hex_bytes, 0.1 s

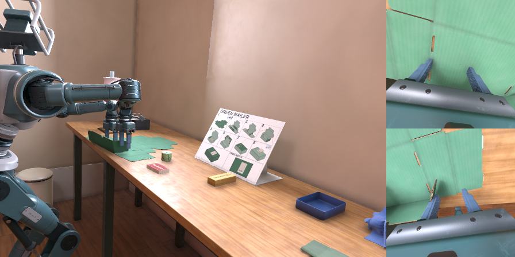R -311 385 1411, 2 100 2, 69 0 -73, 53. L -440 431 1627, 0 100 1, 68 0 -73, 83. Base. Camera 1226, 2 19 98, 100 -8 0

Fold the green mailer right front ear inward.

8067518177F37F27FF8328008008008008008003C8800800800
